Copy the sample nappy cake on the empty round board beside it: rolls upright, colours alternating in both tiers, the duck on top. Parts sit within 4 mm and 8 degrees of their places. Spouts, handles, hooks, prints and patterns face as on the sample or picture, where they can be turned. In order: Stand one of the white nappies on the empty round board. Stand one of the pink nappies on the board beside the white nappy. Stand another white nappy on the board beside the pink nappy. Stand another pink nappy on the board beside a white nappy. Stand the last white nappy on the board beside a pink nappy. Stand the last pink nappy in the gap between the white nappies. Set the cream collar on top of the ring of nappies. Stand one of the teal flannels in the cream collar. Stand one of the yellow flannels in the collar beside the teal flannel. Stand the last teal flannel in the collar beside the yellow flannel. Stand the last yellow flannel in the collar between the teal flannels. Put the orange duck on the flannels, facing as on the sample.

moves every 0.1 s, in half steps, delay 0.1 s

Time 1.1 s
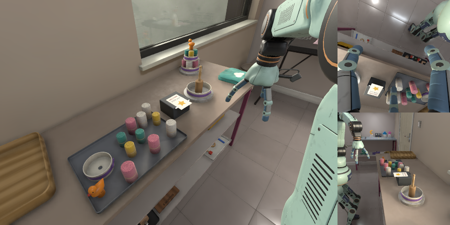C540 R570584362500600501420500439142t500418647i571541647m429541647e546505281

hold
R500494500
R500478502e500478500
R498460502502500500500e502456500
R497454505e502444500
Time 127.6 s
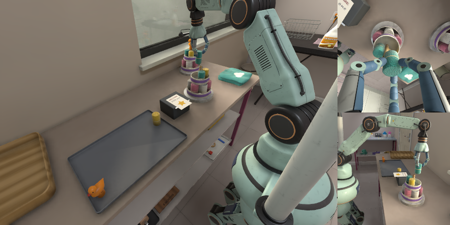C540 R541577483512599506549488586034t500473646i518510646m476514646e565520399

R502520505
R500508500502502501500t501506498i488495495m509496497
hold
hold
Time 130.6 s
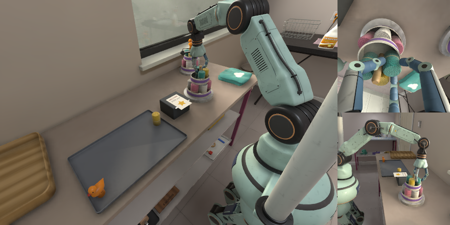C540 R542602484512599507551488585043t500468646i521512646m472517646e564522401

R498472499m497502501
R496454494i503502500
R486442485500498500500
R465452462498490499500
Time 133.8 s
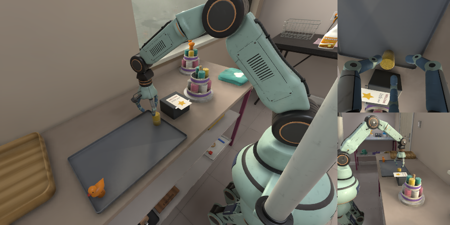C540 R470620403500600501454500589060t500462647i533519646m467519647e535515368

R501532503
R502534501
R500526500
R500518500
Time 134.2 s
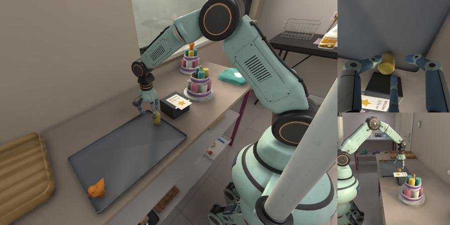C540 R470626404500600500454500589060t500462647i533519646m467519647e533518370

hold
R500502500
hold
hold
Rt500505500i496497500m505497500
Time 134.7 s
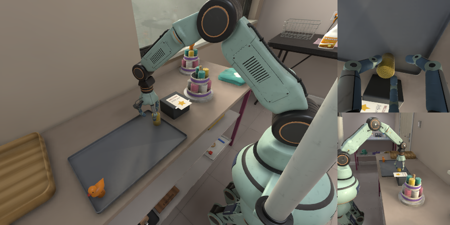C540 R470628404500600500454500589060t500462647i533519646m467519647e533518370

hold
Rt500505500m505497500
Rt500505500i496498500m505497500
Rt500505500i496498500m505497500
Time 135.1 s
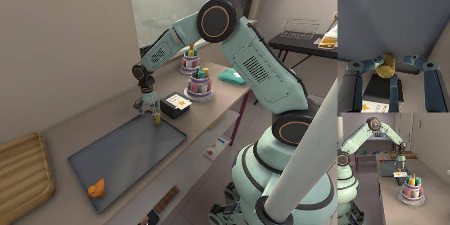C540 R470628404500600500454500589049t500468647i528516646m472516647e533518370

Rt500500499i496498500m500499500
Rt500499499i496498500
Rt500499500i496498500
Ri496498500
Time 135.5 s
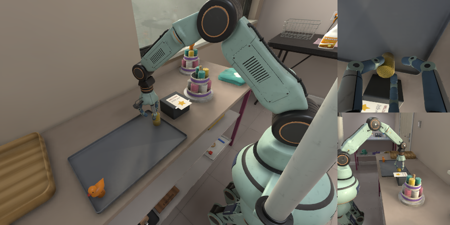C540 R470628404500600500454500589045t500467646i524514646m472516647e533518370

Ri496498500
Ri496498500
Ri496498500
Ri496498500
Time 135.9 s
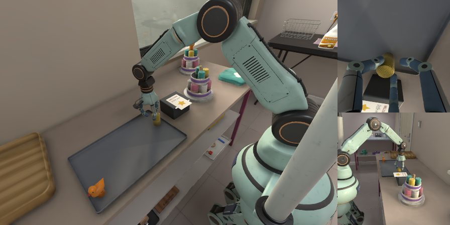C540 R470628404500600500454500589042t500467647i519511646m472516647e533518370

Ri496497500
Ri496497500
Ri496497500
Ri496498500
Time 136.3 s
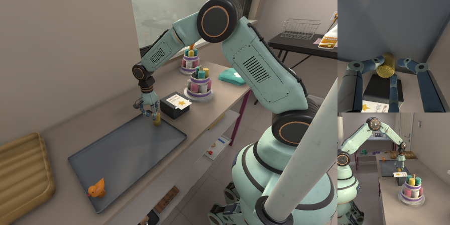C540 R470628404500600500454500589038t500467647i515508647m472516647e533518370

Ri496498500
Ri496498500
Rt500503499i498499498m504497498
Rt500507498i494497496m509495497
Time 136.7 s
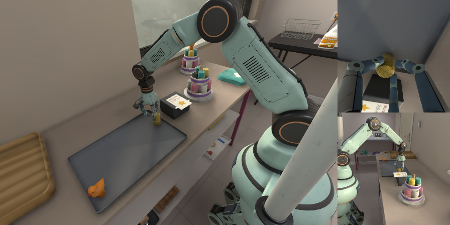C540 R470628404500600500454500589034t500467647i510506646m473516647e533518370

Rt500508498i494496496m510494497
hold
Rt500508498i496498498m507493497
R500494500t500507498i497499499m506493498
